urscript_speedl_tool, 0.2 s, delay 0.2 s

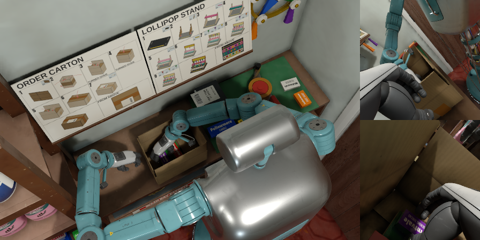R -148 1593 583, 1 100 -9, -88 -3 -48, 40, tips 15 19 124, 21 74 125, 4 74 125. L -261 1436 490, 6 100 3, -87 7 -48, 24, tips 15 -27 124, 21 -66 125, 4 -66 125. Base. Camera 1648, -5 90 43, 100 5 0

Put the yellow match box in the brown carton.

speedl(in_tool([-0.006, -0.174, -0.240, -0.08, 0.03, 1.00]), a=5) # right
rq_move(77) # right
set_thumb([0.000, -0.022, 0.000]) # right
set_index([0.000, 0.028, 0.000]) # right
set_middle([0.000, 0.023, 0.000]) # right
speedl(in_tool([0.000, 0.000, 0.000, 0.00, 0.00, 0.00]), a=5) # left
rq_move(191) # left
set_thumb([0.000, 0.000, 0.000]) # left
set_index([0.000, 0.000, 0.000]) # left
set_middle([0.000, 0.000, 0.000]) # left
set_base([0.000, 0.000, 0.00])
